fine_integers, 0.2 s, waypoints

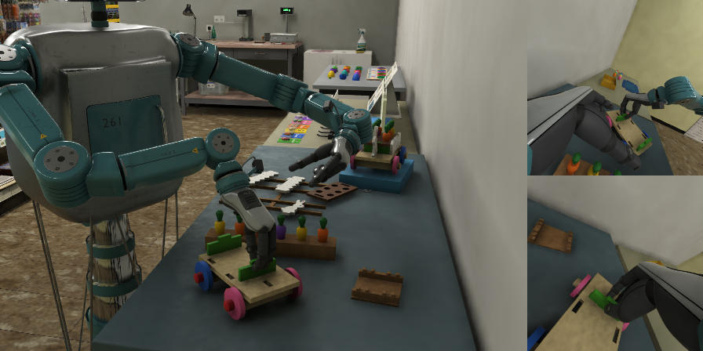R 561 -27 938, 1 3 -100, 96 -27 0, 8, tips 13 34 124, 21 58 126, 0 57 125. L 509 175 1045, -46 -78 -42, -87 50 0, 67, tips 15 9 124, 15 -103 125, 6 -43 74. Base. Camera 1151 -682 1403, -63 71 -32, 75 66 0
56108,-2721,93823,-24870,-18941,-335,824,1321,3423,12405,2068,5755,12576,11,5738,12525,50855,17463,104492,10346,-17916,6566,6671,1516,871,12411,1500,-10262,12472,637,-4337,7407,0,0,0

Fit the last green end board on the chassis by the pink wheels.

56096,-2732,96023,-24880,-18943,-174,2261,1428,2777,12402,2183,6596,12578,311,6538,12525,50822,17442,105250,10340,-17911,6560,6620,1525,879,12422,1503,-10263,12498,638,-4316,7445,0,3,-1
